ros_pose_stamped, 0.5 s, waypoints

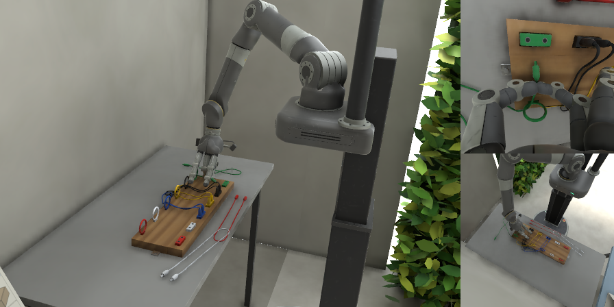R 481 -189 48, 0 19 -98, 0 98 19, 0, tips 0 -11 158, 30 114 166, 0 7 161, -30 115 165. Base. Camera -93 1482 851, 26 -89 -37, -95 -30 6
pose: {position: {x: 0.4807, y: -0.1893, z: 0.0476}, orientation: {x: -0.001, y: -0.995, z: -0.096, w: 0.002}}
gripper: {position: 0.0000}
thumb: {thumb_x: 0.0000, thumb_y: -0.0105, thumb_z: 0.1576}
index: {index_x: 0.0303, index_y: 0.1136, index_z: 0.1663}
middle: {middle_x: 0.0000, middle_y: 0.0066, middle_z: 0.1609}
ring: {ring_x: -0.0303, ring_y: 0.1150, ring_z: 0.1647}
base: {forward: 0.0000, left: 0.0000, turn_left: 0.000}

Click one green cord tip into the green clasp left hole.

pose: {position: {x: 0.4810, y: -0.1893, z: 0.0592}, orientation: {x: 0.000, y: -0.995, z: -0.096, w: 0.002}}
thumb: {thumb_x: 0.0000, thumb_y: 0.0132, thumb_z: 0.1391}
index: {index_x: 0.0303, index_y: 0.1081, index_z: 0.1699}
middle: {middle_x: 0.0000, middle_y: -0.0308, middle_z: 0.1262}
ring: {ring_x: -0.0303, ring_y: 0.0995, ring_z: 0.1747}
